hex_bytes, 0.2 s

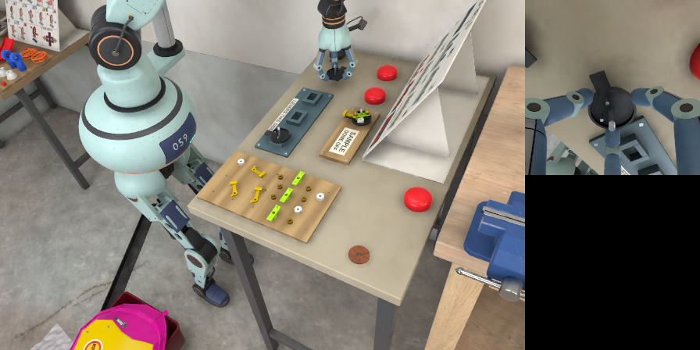R 101 710 1046, 0 100 0, -7 0 -100, 46, tips 0 -31 146, 27 15 146, -27 16 146. Base. Camera 744, -11 72 68, 99 16 0

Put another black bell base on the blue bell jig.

7788C072A7FE808595C6F800800800800800800800800800800800800
